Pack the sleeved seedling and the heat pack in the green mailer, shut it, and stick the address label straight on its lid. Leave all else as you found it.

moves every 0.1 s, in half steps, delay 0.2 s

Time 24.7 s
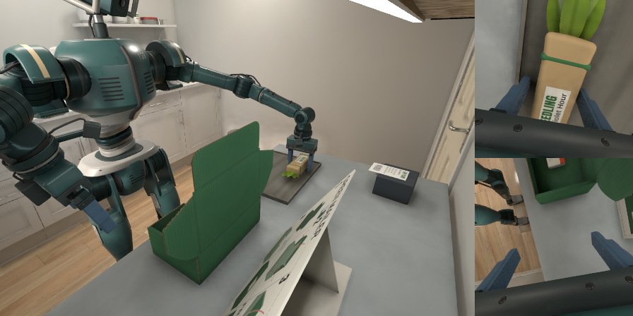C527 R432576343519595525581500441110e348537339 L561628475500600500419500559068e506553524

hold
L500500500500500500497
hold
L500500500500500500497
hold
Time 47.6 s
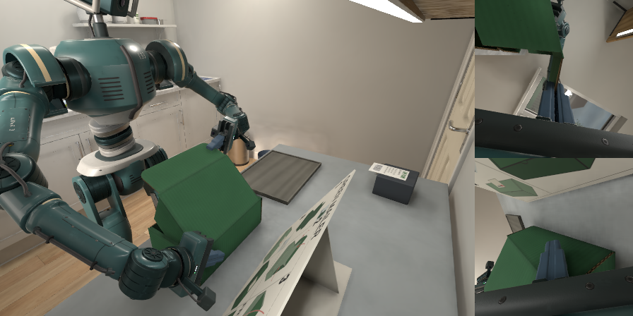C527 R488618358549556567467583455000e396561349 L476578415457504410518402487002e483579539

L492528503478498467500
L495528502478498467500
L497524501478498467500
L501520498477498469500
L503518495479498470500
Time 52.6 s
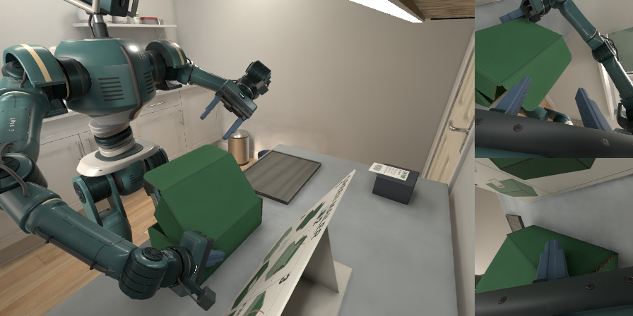C527 R488618358549556567467583455000e396561349 L481560408443559443425434507070e506556507

L484508470504520469500
L485508471504518469500
L485510471504518469500
L485508471505520467500e500464449
L485508471507520468500e498462448
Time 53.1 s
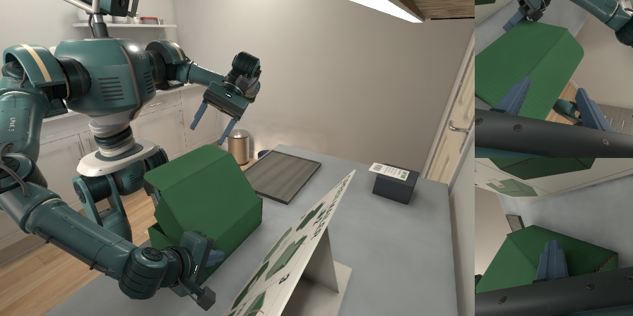C527 R488618358549556567467583455000e396561349 L476562400454576455412458520070e507549493

L485506471506518470500
L486508469504520469500
L486506469504520469500
L486506469505520467500
L488506470505518467500
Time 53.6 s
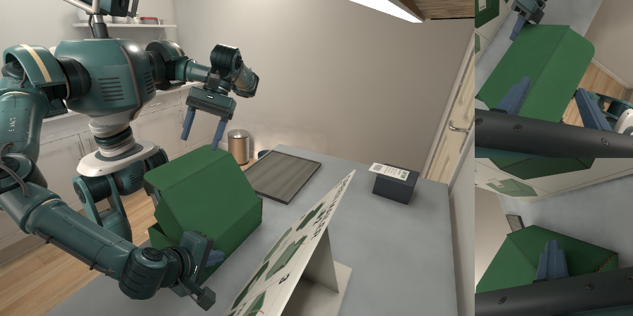C527 R488618358549556567467583455000e396561349 L472564392471589465408484536070e505540478

L488506470504518469500
L488506470504520469500
L489506468504520469500
L488504470505518471500
L492502480502512481500
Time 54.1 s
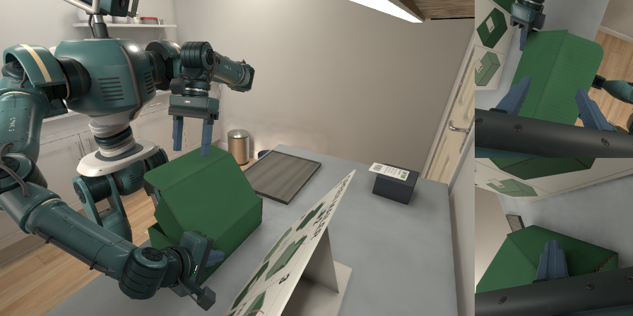C527 R488618358549556567467583455000e396561349 L469566384493596473415509552070e499533465

hold
hold
hold
L495516502
L489532504500502500500
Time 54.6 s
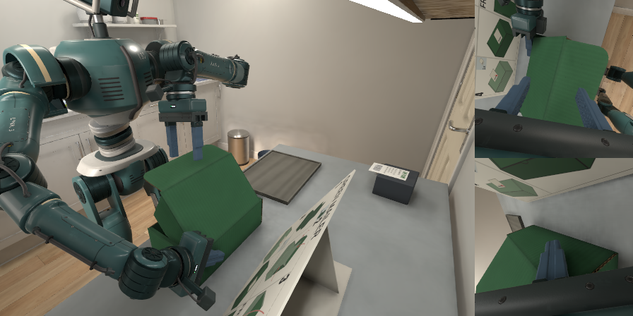C527 R488618358549556567467583455000e396561349 L468566380502597474420518558070e497531462

L490538506
L490536506
L489540508
L488544507
L490542506
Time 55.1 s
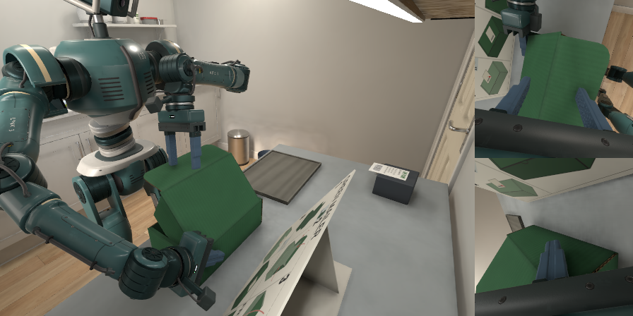C527 R488618358549556567467583455000e396561349 L465574382502596474421518559070e498536463

L496542505
L502542501e500514504
L506544496
L512542493
L517540488
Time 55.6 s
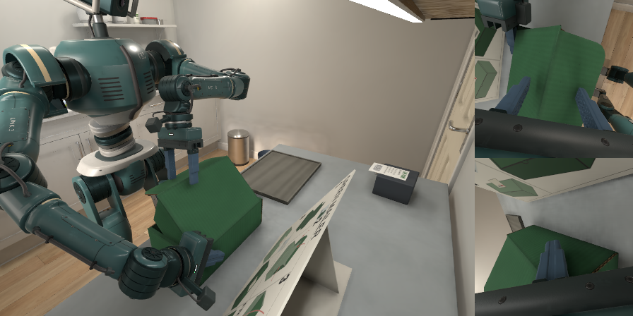C527 R488618358549556567467583455000e396561349 L463584383502597474421517559071e498540464

L520538485
L520536485
L514538489499500497500
L507542495498500495500
L499540502493500488500
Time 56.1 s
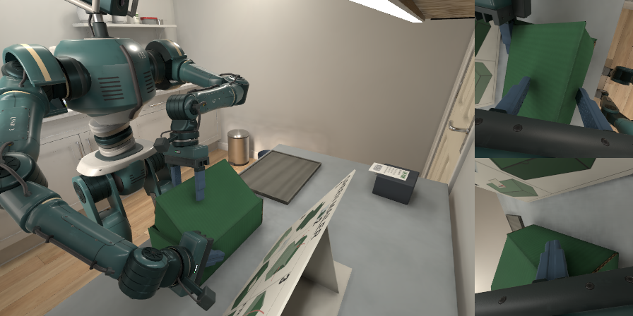C527 R488618358549556567467583455000e396561349 L467594380501597474421517559071e497545464

L492536507489500486529
L488530510497500496500
L486524511507500508500
L483516512512500517500
L480512515512500517500
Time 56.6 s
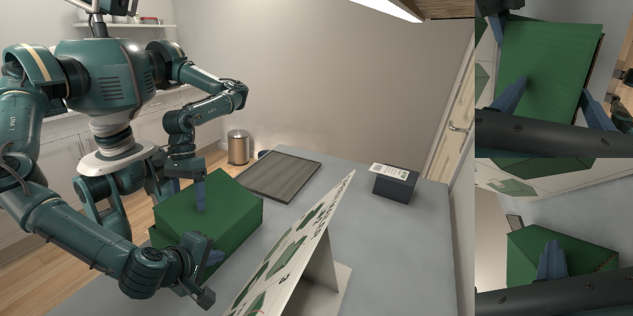C527 R488618358549556567467583455000e396561349 L465603382507595470422524558089e496550465

L487508509507500512500
hold
L495504502503500504500
hold
hold
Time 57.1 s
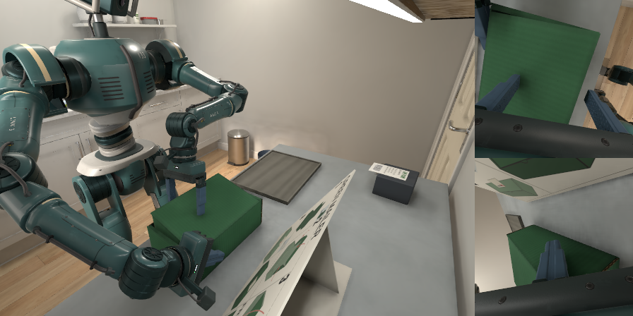C527 R488618358549556567467583455000e396561349 L463605384499597476420514559100e496551465

L495514502
L494524504
L494530504
L496530503
L496524503
